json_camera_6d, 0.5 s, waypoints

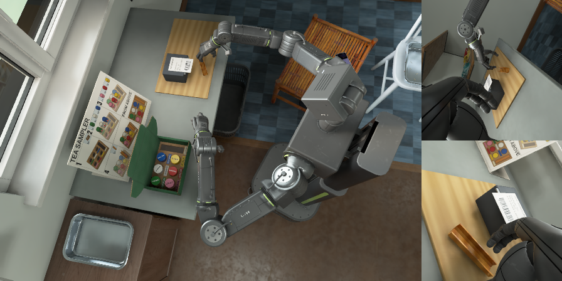R -15 -413 1395, 6 12 99, -96 28 3, 49, tips 13 9 105, 20 70 105, 5 70 105, -8 34 56, -18 33 50. L -52 -59 1171, -35 6 93, -16 98 -13, 46, tips 13 -10 104, 20 -69 105, 5 -69 105, -9 -34 56, -18 -33 50. Base. Camera 2095, -10 -29 -95
{"right": {"position": [-0.015, -0.413, 1.395], "rotation": [0.275, 0.952, -0.132, -0.959, 0.281, 0.027], "gripper": 0.049, "thumb": [0.013, 0.009, 0.105], "index": [0.020, 0.070, 0.105], "middle": [0.005, 0.070, 0.105], "ring": [-0.008, 0.034, 0.056], "little": [-0.018, 0.033, 0.050]}, "left": {"position": [-0.052, -0.059, 1.171], "rotation": [0.924, 0.190, 0.332, -0.156, 0.980, -0.126], "gripper": 0.046, "thumb": [0.013, -0.010, 0.104], "index": [0.020, -0.069, 0.105], "middle": [0.005, -0.069, 0.105], "ring": [-0.009, -0.034, 0.056], "little": [-0.018, -0.033, 0.050]}, "base": [0.000, 0.000, 0.000]}

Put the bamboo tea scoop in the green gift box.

{"right": {"position": [-0.014, -0.410, 1.405], "rotation": [0.274, 0.952, -0.133, -0.959, 0.280, 0.028], "gripper": 0.061, "thumb": [0.013, 0.001, 0.105], "index": [0.020, 0.078, 0.105], "middle": [0.005, 0.078, 0.105], "ring": [-0.008, 0.034, 0.056], "little": [-0.017, 0.032, 0.050]}, "left": {"position": [-0.052, -0.059, 1.171], "rotation": [0.924, 0.190, 0.332, -0.156, 0.980, -0.126], "gripper": 0.046, "thumb": [0.012, -0.010, 0.104], "index": [0.020, -0.069, 0.105], "middle": [0.005, -0.068, 0.105], "ring": [-0.009, -0.034, 0.055], "little": [-0.018, -0.033, 0.050]}, "base": [0.000, 0.000, 0.000]}
